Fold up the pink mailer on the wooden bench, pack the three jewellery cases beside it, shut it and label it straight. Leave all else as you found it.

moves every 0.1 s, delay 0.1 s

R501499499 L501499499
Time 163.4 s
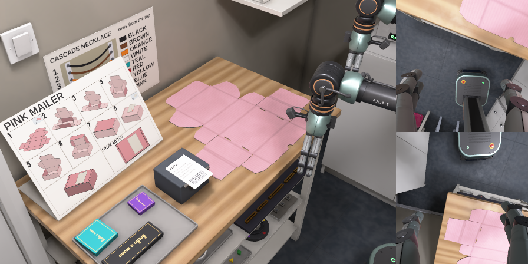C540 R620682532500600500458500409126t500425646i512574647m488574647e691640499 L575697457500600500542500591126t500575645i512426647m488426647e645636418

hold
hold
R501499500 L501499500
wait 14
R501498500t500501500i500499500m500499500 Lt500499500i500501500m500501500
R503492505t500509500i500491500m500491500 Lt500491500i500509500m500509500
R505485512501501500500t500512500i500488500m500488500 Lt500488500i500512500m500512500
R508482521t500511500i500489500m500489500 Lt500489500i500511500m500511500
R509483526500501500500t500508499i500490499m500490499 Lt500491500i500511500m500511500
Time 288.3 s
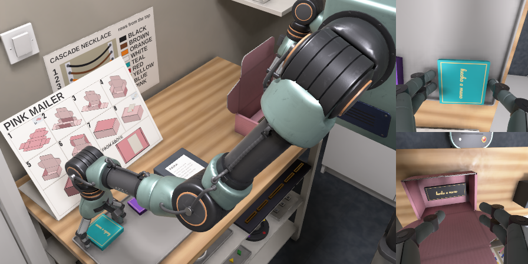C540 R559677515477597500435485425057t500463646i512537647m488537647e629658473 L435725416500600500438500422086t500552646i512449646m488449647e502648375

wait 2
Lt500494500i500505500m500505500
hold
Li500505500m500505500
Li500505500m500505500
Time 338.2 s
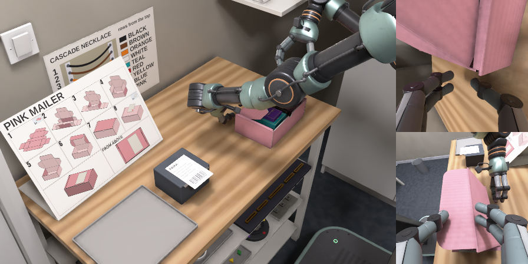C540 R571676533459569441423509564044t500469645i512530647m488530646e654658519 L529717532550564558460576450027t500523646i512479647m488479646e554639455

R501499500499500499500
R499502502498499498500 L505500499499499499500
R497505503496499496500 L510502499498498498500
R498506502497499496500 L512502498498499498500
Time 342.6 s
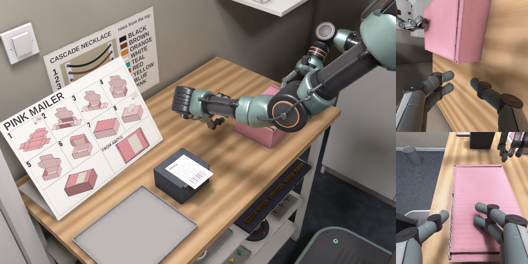C540 R577705529455569444422499562042t500470645i512530647m488527646e666659511 L518707513549565558463576447027t500523646i512479647m488479646e554645438

R501502500498500497500m500499500 L509487476507496510500
R501502500498500498500m500501500 L512487475507495511500
Rm500502501 L521488472508495512500
R502502500500500499500 L529489471508495512500
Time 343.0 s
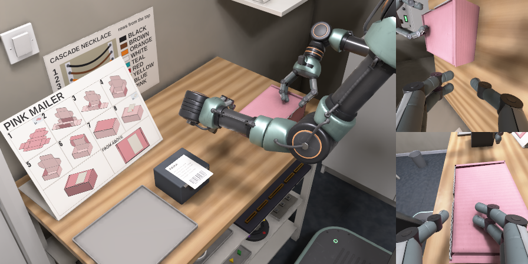C540 R577706528458569441422506562041t500470645i512530647m488525645e663659513 L519701502536566566455574451027t500523646i512479647m488479646e564653419

R501499500m500503501 L538489471508494512500
R501495500m500504502 L542490471509494511500
R501488500 L529494464508492502500
R500483500 L507499457506490490500
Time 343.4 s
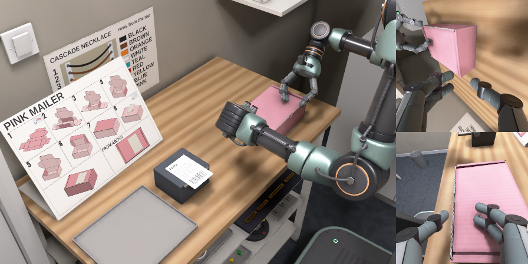C540 R577705528459569441422507562042t500470645i512530647m488528646e663659513 L534696489519563576446571455027t500523646i512479647m488479646e582653392

R499485500m500501500 L489505453505488485500
R499488500 L481509452503486485500
R500492500 L477510453502484487500
L476508456501484489500
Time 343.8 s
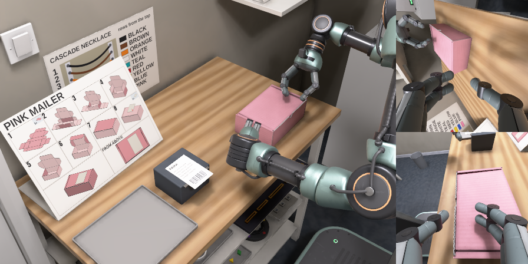C540 R577699529459570441422507562043t500470645i512530647m488530647e663659513 L531698467514554583471582451027t500523646i512479647m488479646e577636367

L475507457499484491500
L473507459498484493500
L471506460498484495500
L470505461497484496500
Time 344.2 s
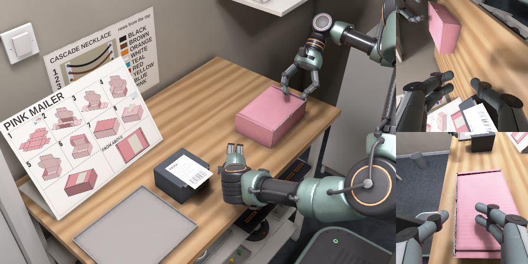C540 R577698528459569441422507562043t500470645i512530647m488530647e663659513 L520701451502554584492584446027t500523646i512479647m488479646e573627361

L475504468497487497500
L482504479498490498500
L491505493499494499500
L497506504
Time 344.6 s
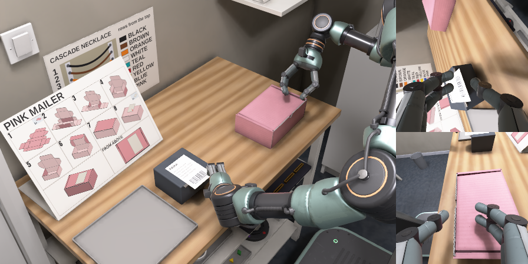C540 R577698528459569441422507562043t500470645i512530647m488530647e663659513 L508704437489557581508582443027t500523646i512479647m488479646e569621358

L500504506
hold
hold
hold
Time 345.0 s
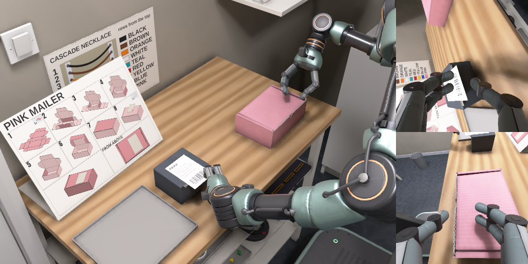C540 R577698529459569441422507562043t500470645i512530647m488530647e663659513 L507706438488557581509582443027t500523646i512479647m488479646e570625360

hold
L502498501
L502498502
hold
hold
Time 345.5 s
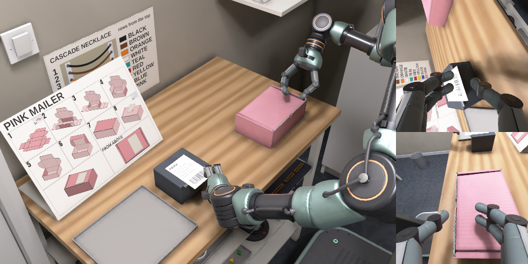C540 R577698529459569441422507562043t500470645i512530647m488530647e663659513 L507706438488557581509582443027t500523646i512479647m488479646e570624360

hold
R502498500t500506500i500493500m500492499 L501501500503500501500
R502498500i500495500m500495499 L501503500508500501500
R501497500t500506499i500495499m500494499 L500504502512500502500
R501496500t500502500i500497500m500497500 L499506503515500503500
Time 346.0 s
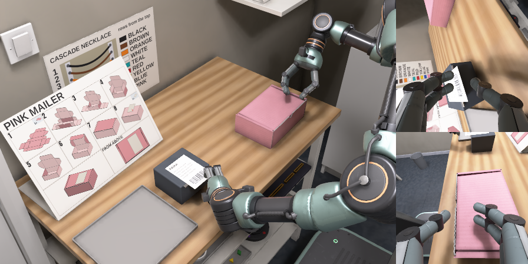C540 R577698528459569441422507562034t500474645i512525647m488525646e663659513 L507707438487551585508586450027t500523646i512479647m488479646e572630363

R501496500t500504500i500495500m500496500 L498506503516499503500
R501496500t500503501m500496501 L497506504517499502500
R502496500t500504500i500495500m500496500 L496506505517499503500
R502496501i500497499 L496505505516499503500
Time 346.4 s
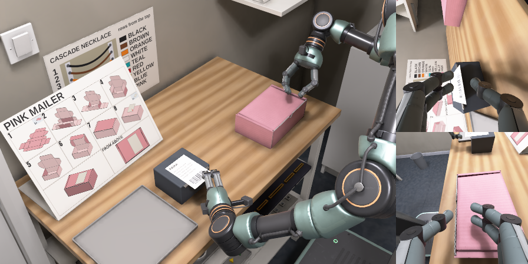C540 R577697528459569441422507562027t500478645i512521647m488522646e663659513 L505709440485531594505595470027t500523646i512479647m488479646e573639372

R501497501t500511496i500491497m500492497 L495504506515499503500
R501497500t500503499i500498499m500497499 L493503508512499502500
Rt500508497i500494498m500493498 L493502509508499501500
Rt500497502i500503502m500502502 L494500508
